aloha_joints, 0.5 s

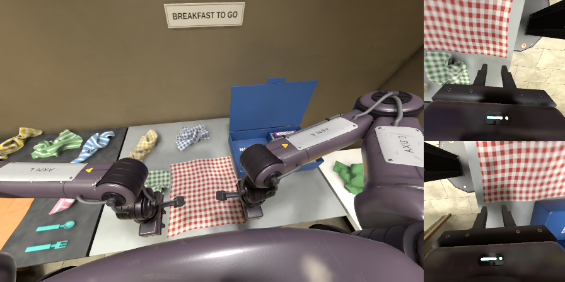R joints 90 42 -110 144 -79 -16 101, 241 -141 116, 0 -1 -100, 100 0 0, 32. L joints 82 46 -103 144 -83 -18 97, 241 149 114, 0 0 -100, -100 0 0, 32. Torso joints 765. Base. Head -8 52. Camera 129 -10 669, 61 -9 -79, -14 -99 0
[1.435, 0.809, -1.791, 2.518, -1.455, -0.318, 1.701, 0.29, 1.565, 0.726, -1.912, 2.516, -1.375, -0.285, 1.768, 0.29, 0.765, 0.000, 0.000, 0.000, -0.139, 0.906]

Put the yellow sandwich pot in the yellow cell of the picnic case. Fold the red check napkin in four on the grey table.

[1.454, 0.782, -1.897, 2.491, -1.379, -0.377, 1.686, 0.29, 1.568, 0.714, -2.003, 2.489, -1.306, -0.347, 1.735, 0.29, 0.765, 0.000, 0.000, 0.000, -0.139, 0.905]
